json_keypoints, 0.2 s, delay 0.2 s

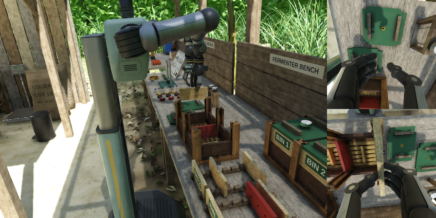R 397 176 265, -9 5 -99, -11 99 6, 7, tips 0 -14 144, 23 12 146, 0 11 147, -23 11 146. L 405 433 218, 0 1 -100, 99 10 0, 24, tips 0 22 145, 23 -20 147, 0 -20 147, -23 -20 147. Base. Camera 152 -1165 690, 2 93 -38, 99 -6 -8
{"right": {"points": [407.8, 169.5, 384.4, 398.9, 162.5, 264.2, 395.9, 189.7, 265.9], "thumb": [0.0, -13.9, 144.1], "index": [23.0, 11.7, 146.3], "middle": [0.0, 11.3, 146.7], "ring": [-23.0, 11.2, 146.3]}, "left": {"points": [404.4, 432.3, 338.3, 426.6, 435.5, 218.3, 382.9, 430.9, 218.2], "thumb": [0.0, 21.8, 144.9], "index": [23.0, -19.8, 146.7], "middle": [0.0, -19.8, 146.7], "ring": [-23.0, -19.9, 146.8]}, "base": [0.0, 0.0, 0.000]}

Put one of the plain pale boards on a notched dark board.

{"right": {"points": [404.4, 168.5, 361.6, 399.3, 166.2, 241.3, 397.0, 186.0, 242.7], "thumb": [0.0, 14.1, 129.0], "index": [23.0, -5.3, 138.3], "middle": [0.0, -7.7, 137.8], "ring": [-23.0, -5.7, 138.3]}, "left": {"points": [404.3, 432.3, 338.3, 426.3, 435.5, 218.3, 383.0, 431.0, 218.2], "thumb": [0.0, 21.7, 144.9], "index": [23.0, -20.6, 146.8], "middle": [0.0, -20.6, 146.8], "ring": [-23.0, -20.6, 146.8]}, "base": [0.1, 0.0, 0.000]}
